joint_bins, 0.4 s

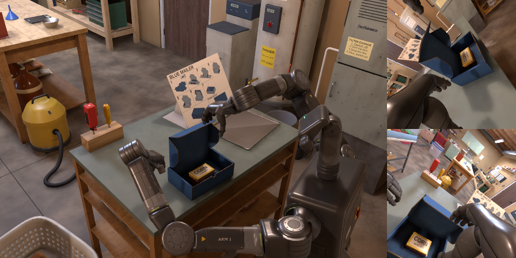R joints 140 14 -89 94 84 -101 90, 480 -7 1153, 15 -4 -99, 96 -24 16, 71, tips 15 4 124, 21 89 126, 4 89 125, -12 90 122, -28 92 108. L joints 91 36 -48 68 98 -93 -57, 602 207 1001, 17 -4 -98, -7 100 -5, 96, tips 15 12 123, 21 -106 124, 4 -106 125, -13 -107 122, -28 -105 102. Torso joints 192. Base. Camera -87 936 1874, 48 -68 -55, -81 -58 2

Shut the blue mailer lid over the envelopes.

116 125 122 86 110 144 91 188 128 128 128 128 128 128 128 128 128 128 128 128 128 128 128 128 128 128 128 128 128 128 255 128 128 128 128 128 128 128 128 128 128 128 128 128 128 128 128 128 128 128
